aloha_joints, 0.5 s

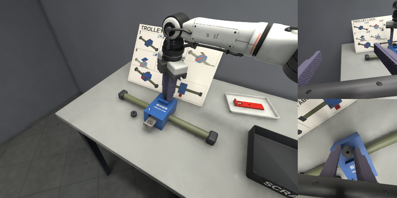R joints 100 16 -99 66 -79 88 120, 565 -99 886, 0 0 -100, -95 -31 0, 33. L joints -14 42 56 114 114 -70 139, 426 414 1057, 81 -58 -7, -58 -81 3, 128. Torso joints 278. Base. Camera 153 -4 1252, 73 -3 -68, -5 -100 0
[-0.249, 0.731, 0.979, 1.997, 1.984, -1.216, 2.424, 1.00, 1.739, 0.288, -1.726, 1.146, -1.384, 1.538, 2.095, 0.25, 0.278, 0.000, 0.000, 0.000]

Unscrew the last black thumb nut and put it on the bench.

[-0.249, 0.731, 0.979, 1.997, 1.984, -1.216, 2.424, 1.00, 1.735, 0.289, -1.719, 1.148, -1.390, 1.541, 1.988, 0.16, 0.278, 0.000, 0.000, 0.000]
